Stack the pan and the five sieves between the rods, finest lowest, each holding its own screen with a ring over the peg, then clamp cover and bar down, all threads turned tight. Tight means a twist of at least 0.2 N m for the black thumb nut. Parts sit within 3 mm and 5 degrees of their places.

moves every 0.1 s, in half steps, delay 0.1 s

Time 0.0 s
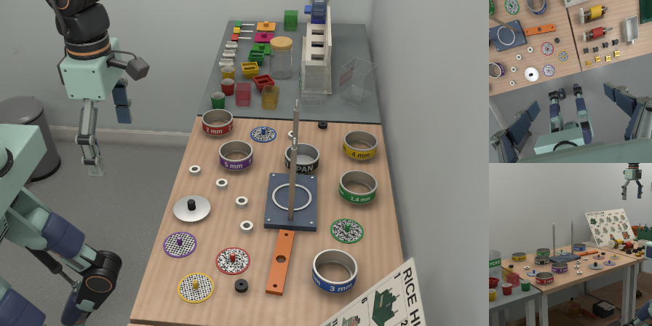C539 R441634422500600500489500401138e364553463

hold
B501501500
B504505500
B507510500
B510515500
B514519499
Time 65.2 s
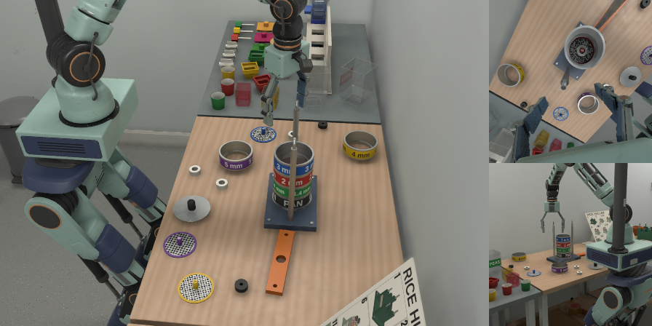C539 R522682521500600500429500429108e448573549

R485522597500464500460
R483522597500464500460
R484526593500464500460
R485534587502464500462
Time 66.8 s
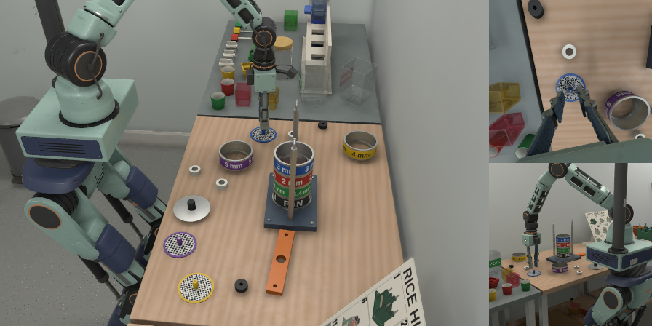C539 R511722569500600500506500400030e451587567

R498518500
R498534500
R500538500
R500530500500502498500
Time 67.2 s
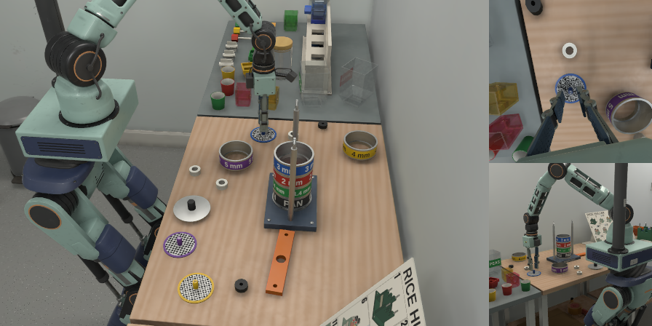C539 R510726569500600500506500400030e452589567

R500518498
hold
hold
R500500502500498500470
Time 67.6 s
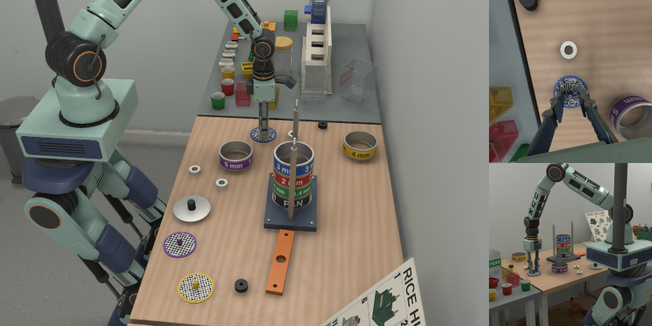C539 R510730568501600500505500400030e454592568

hold
R500500500
hold
hold
hold
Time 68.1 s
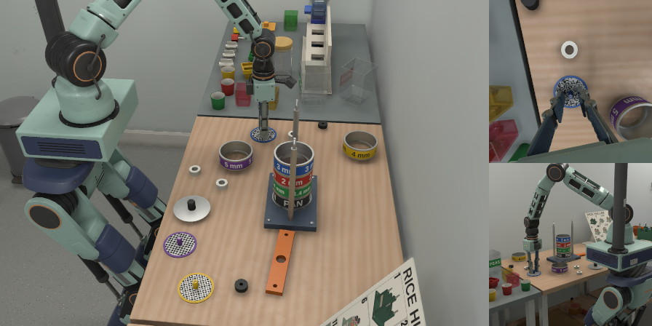C539 R510730568501600500506500400030e454592568

hold
hold
hold
hold
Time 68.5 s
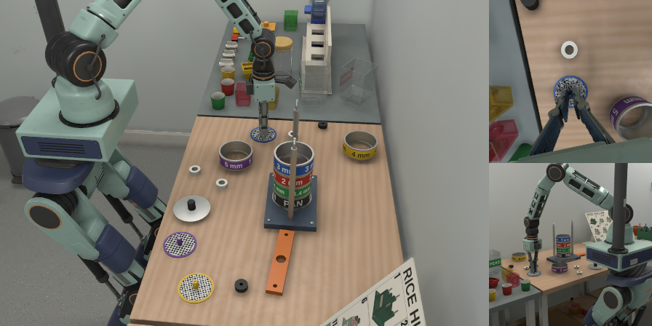C539 R510730568501600500506500400011e454592567

hold
hold
R501476494500502500500
R501450482
R497432457500504500500
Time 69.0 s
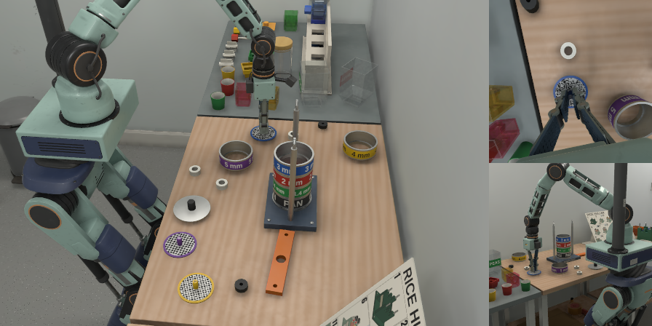C539 R511726568501600500505500400010e453590567

R492430432500506502500e475448468
R490432420500508502500
R489436413500508502500
R490438409498508500500
